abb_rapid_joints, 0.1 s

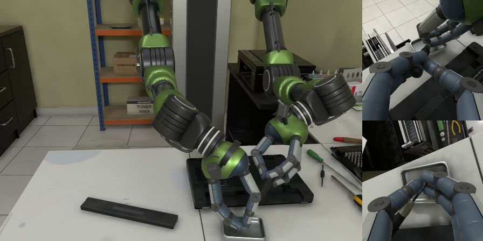R joints -6 52 41 58 -58 88, 854 -29 31, 44 25 -86, -21 -90 -37, 0, tips 0 -8 146, 12 5 147, -12 7 147. L joints -2 38 70 59 -92 38, 787 42 85, 67 -48 -56, -64 -76 -12, 0, tips 0 9 142, 12 -3 144, -12 -12 147. Torso joints 443. Camera 1342 -178 455, -91 6 -40, 7 100 1
T_ROB_R: MoveAbsJ [-6.2,51.9,40.6,58.1,-57.8,88.2], vmax, fine, tool0;
T_ROB_R: g_MoveTo 0.0;
T_ROB_R: Set_thumb [0.0,-7.6,146.1];
T_ROB_R: Set_index [11.5,5.5,146.8];
T_ROB_R: Set_middle [-11.5,6.9,147.4];
T_ROB_L: MoveAbsJ [-1.7,38.0,69.7,58.6,-91.5,37.8], vmax, fine, tool0;
T_ROB_L: g_MoveTo 0.0;
T_ROB_L: Set_thumb [0.0,8.9,142.3];
T_ROB_L: Set_index [11.5,-2.7,144.5];
T_ROB_L: Set_middle [-11.5,-11.6,146.7];
Set_torso [442.8];

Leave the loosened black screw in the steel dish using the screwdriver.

T_ROB_R: Set_thumb [0.0,-2.6,144.1];
T_ROB_R: Set_index [11.5,2.5,145.8];
T_ROB_R: Set_middle [-11.5,2.9,145.4];
T_ROB_L: MoveAbsJ [-1.7,38.0,69.8,58.6,-91.5,37.8], vmax, fine, tool0;
T_ROB_L: Set_thumb [0.0,-10.1,132.8];
T_ROB_L: Set_index [11.5,6.2,140.1];
T_ROB_L: Set_middle [-11.5,16.2,130.8];
